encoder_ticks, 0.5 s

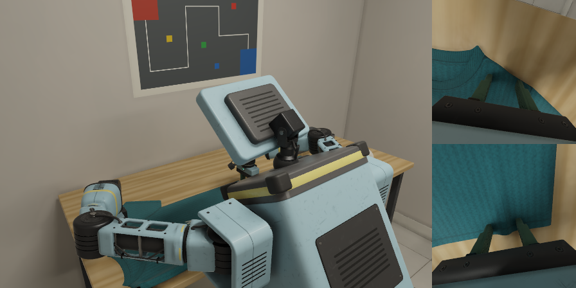R joints 124 40 -103 85 -88 79 -45, 584 -249 15, 0 0 -100, 100 0 0, 50. L joints 121 51 -100 79 92 -80 -62, 589 375 14, 0 0 -100, 100 0 0, 50. Torso joints 345. Base. Camera -395 596 779, 76 -52 -39, -57 -82 -2
3454,2498,879,3018,1051,2945,1536,50,3430,2625,913,2946,3095,1133,1340,50,345,0,0,2048

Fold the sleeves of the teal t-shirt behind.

3452,2506,877,3034,1048,2943,1545,43,3426,2636,912,2963,3092,1136,1346,43,345,0,0,2048
